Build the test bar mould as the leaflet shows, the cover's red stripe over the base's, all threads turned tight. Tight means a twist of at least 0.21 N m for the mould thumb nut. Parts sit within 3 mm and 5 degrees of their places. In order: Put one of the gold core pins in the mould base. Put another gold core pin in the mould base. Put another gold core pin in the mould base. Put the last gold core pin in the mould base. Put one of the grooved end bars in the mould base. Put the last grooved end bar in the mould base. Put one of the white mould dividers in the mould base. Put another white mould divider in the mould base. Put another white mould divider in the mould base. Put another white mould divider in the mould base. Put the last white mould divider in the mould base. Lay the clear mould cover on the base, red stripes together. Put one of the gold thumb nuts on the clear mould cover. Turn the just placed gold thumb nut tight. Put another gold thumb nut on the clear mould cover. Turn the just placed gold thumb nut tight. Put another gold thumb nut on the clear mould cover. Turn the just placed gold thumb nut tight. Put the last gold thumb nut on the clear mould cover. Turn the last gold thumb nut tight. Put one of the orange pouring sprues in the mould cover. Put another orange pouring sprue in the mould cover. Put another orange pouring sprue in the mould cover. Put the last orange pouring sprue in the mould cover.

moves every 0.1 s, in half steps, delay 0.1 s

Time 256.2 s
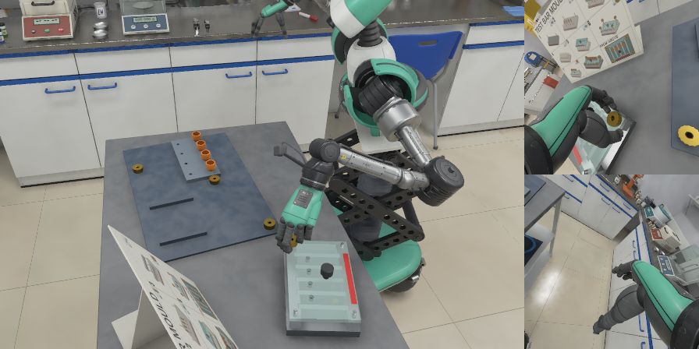C538 R512662667500600500400500502096t515488623i521606624m504606625r487607622l472604602e586662716 L524695435501600500550500587040t515481624i524426625m506426626r490460566l478461560e614677469

L503498477491500505500e506512507
L504498456485500511500e512518512
L501498446487500510500
L490498452
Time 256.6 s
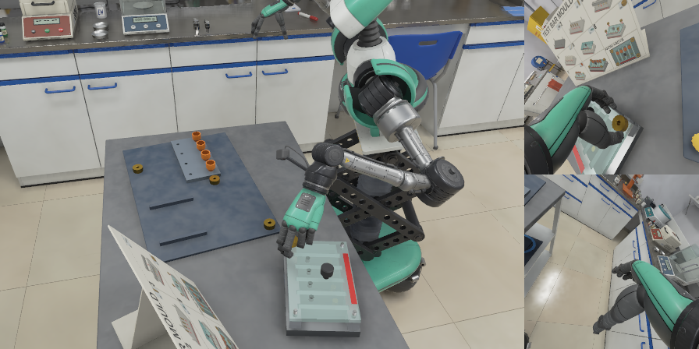C538 R513662667500600500400500502096t515488623i521606624m504606625r487607622l472604602e586663716 L524694429497600493550508586046t514487625i524426625m506426626r490460566l478461560e616679470

L469500465t501492499
L454502485t503491499
L454500515t505492500
L467500540t507496500e483496493
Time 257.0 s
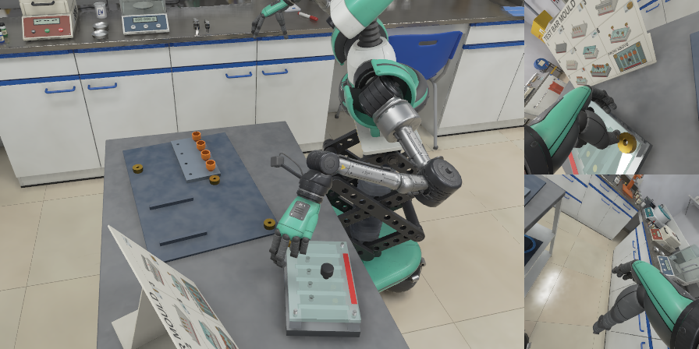C538 R513662667500600500400500502096t515488623i521606624m504606625r487607622l472604602e586662716 L518694425496600493550508586035t511476623i524426625m506426626r490460566l478461560e611675467

L492500549t507501501
L519502541t505506501
L536502522t501506501
L539500506t497507501
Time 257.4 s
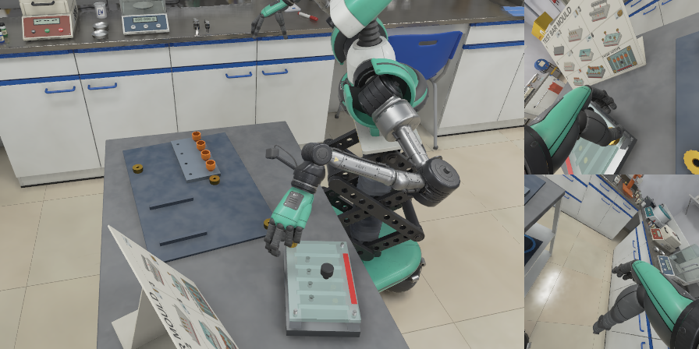C538 R512662667500600500400500502096t515488623i521606624m504606625r487607622l472604602e586662716 L519695432496600492550509586035t521476624i524426625m506426626r490460566l478461560e613677469

L533500488t494506501
L525502472t491505500
L514502458t490500499e499506502
L496502453t491494499
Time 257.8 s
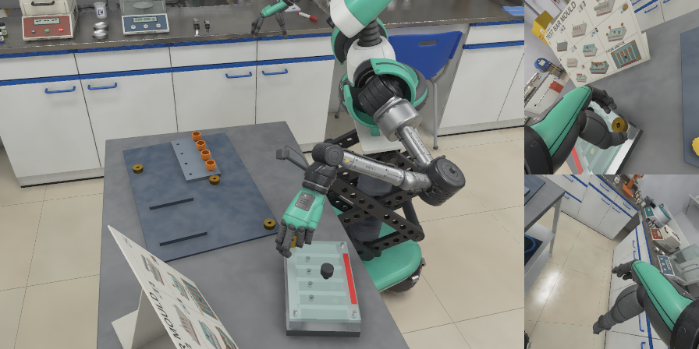C538 R513662668500600500400500502096t515488623i521606624m504606625r487607622l472604602e586662716 L524695429496600492550509586049t516490625i524426625m506426626r490460566l478461560e616678470

L472502464t495490499
L454500485t499490499
L456498516t501493500
L468498539t505495500
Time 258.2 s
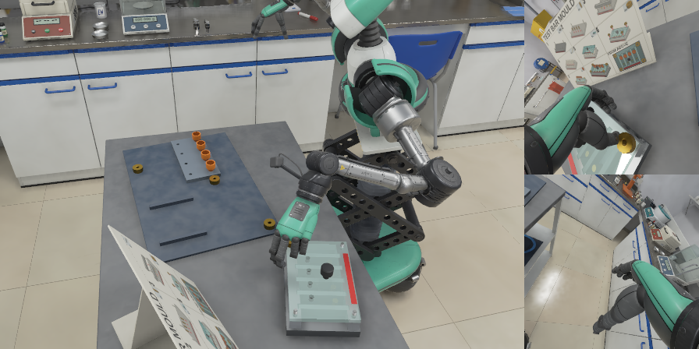C538 R512662667500600500400500502096t515488623i521606624m504606625r487607622l472604602e586662716 L518695425496600493550508586036t507477623i524426625m506426626r490460566l478461560e611675467

L493500547t507500501e503508503
L519502541t507506502
L535502524t505511502
L542502509t500514502
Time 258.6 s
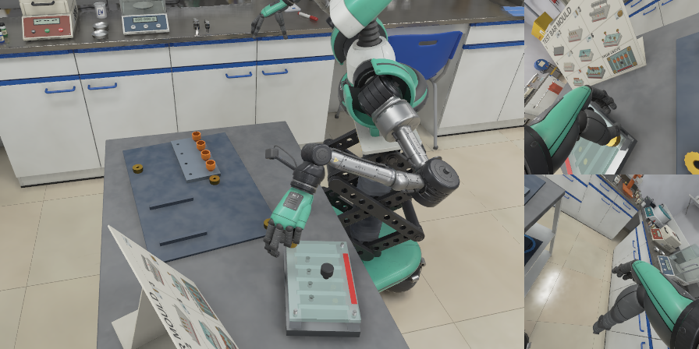C538 R512662667501600500400501502096t515488623i521606624m504606625r487607622l472604602e586662716 L518694432496600492550509586031t520472623i524426625m506426626r490460566l478461560e613677468

L538502488t496513501
L529504473t492510501
L514504458t491504500
L497502455t491496500e489502495
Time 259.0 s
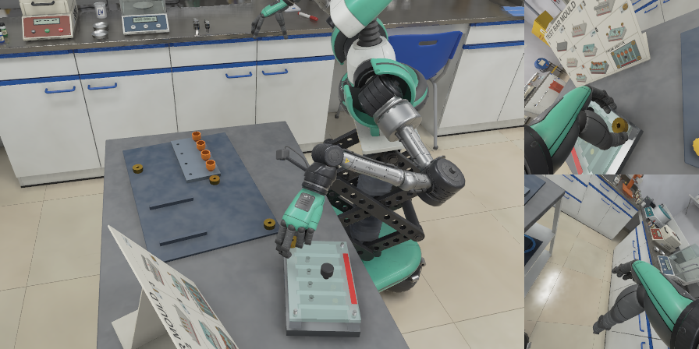C538 R513662667500600500400500502096t515488623i521606624m504606625r487607622l472604602e586662716 L524695429496600493550509586051t518492625i524426625m506426626r490460566l478461560e616678470

L474500465t493491499
L457500484t498488500
L455500513t502489500
L466500538t507491500
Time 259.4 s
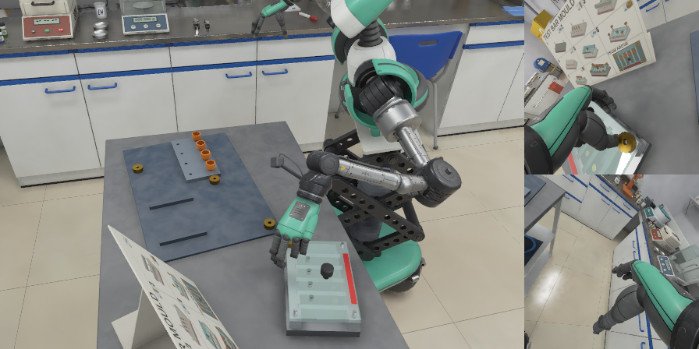C538 R513662667500600500400500502096t515488623i521606624m504606625r487607622l472604602e586662716 L518695424496600493550508586039t505480624i524426625m506426626r490460566l478461560e611676467

L492500549t510497500
L519502543t510505501
L537502527t506509502e529522519
L541502507t501512502
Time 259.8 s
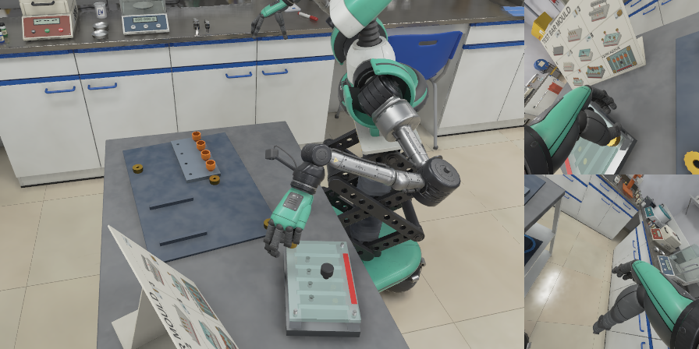C538 R512663667501600500400501502096t515488623i521606624m504606625r487607622l472604602e586662716 L518695432496600492550509586031t520472623i524426625m506426626r490460566l478461560e613677468

L536502487t497512502
L529502473t493510501
L515502459
L500502454t491497500
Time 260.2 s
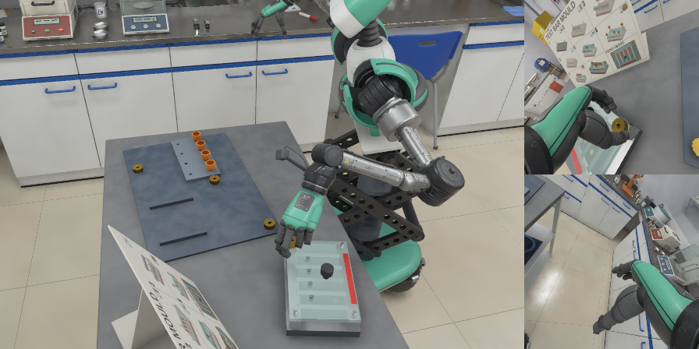C538 R512662668500600500400500502096t515488623i521606624m504606625r487607622l472604602e586662716 L523695430496600492550509586050t523490625i524426625m506426626r490460566l478461560e616679470

L475502463t490490500e474490485
L455502483t495485499e465486481
L453500513t500485499e472486484
L466500538t507488500e486492492
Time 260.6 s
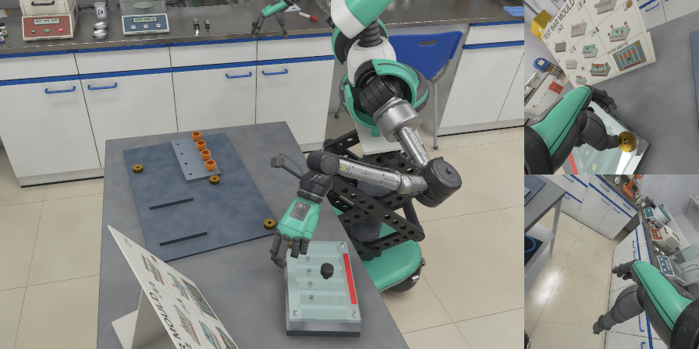C538 R513662667500600500400500502096t515488623i521606624m504606625r487607622l472604602e586662716 L518695425496600493550508586039t505479623i524426625m506426626r490460566l478461560e611676467

L493502547t509496501
L517500542t509504502
L535502526t506509502
L542502509t502513502
